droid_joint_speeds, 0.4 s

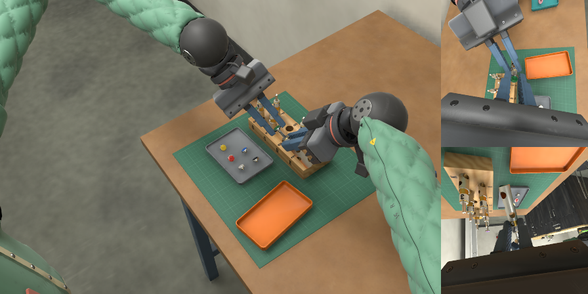R joints 97 35 -93 103 -43 63 -64, 685 61 146, -38 63 -67, -85 -52 0, 13. L joints 111 56 -103 128 91 -46 158, 665 90 179, 34 -57 -74, -91 0 -42, 15. Torso joints 500. Camera 365 -438 869, 21 60 -77, 89 -45 -11

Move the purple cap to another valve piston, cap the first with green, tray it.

[0.00, 0.00, 0.00, 0.00, 0.00, 0.00, 0.00, 1.00, 0.00, 0.00, -0.01, 0.01, -0.05, 0.01, -1.23, 1.00, 0.000]
